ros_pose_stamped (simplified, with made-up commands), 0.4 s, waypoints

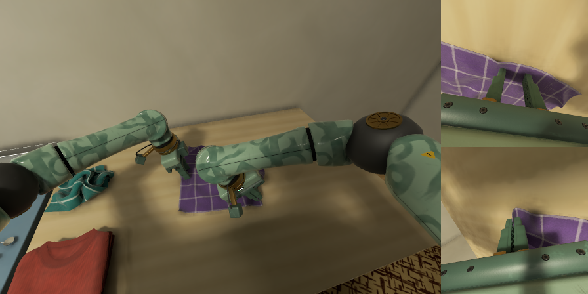R 505 -104 811, 14 -58 -81, -19 78 -59, 2. L 610 117 796, 6 -30 -95, 98 20 0, 31. Base. Head 0 42. Camera 192 1 1281, 74 0 -67, 0 -100 0
right_pose: {position: {x: 0.5047, y: -0.1039, z: 0.8111}, orientation: {x: -0.112, y: 0.944, z: -0.309, w: 0.039}}
right_gripper: {position: 0.0018}
left_pose: {position: {x: 0.6101, y: 0.1167, z: 0.7957}, orientation: {x: 0.626, y: 0.764, z: -0.100, w: 0.120}}
left_gripper: {position: 0.0307}
base: {forward: 0.0000, left: 0.0000, turn_left: 0.000}
head: {pan: 0.001, tilt: 0.732}

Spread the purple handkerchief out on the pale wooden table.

right_pose: {position: {x: 0.5004, y: -0.1123, z: 0.8176}, orientation: {x: -0.091, y: 0.978, z: -0.189, w: 0.021}}
right_gripper: {position: 0.0024}
left_pose: {position: {x: 0.6102, y: 0.1167, z: 0.7931}, orientation: {x: 0.626, y: 0.764, z: -0.100, w: 0.119}}
base: {forward: 0.0003, left: -0.0002, turn_left: 0.000}
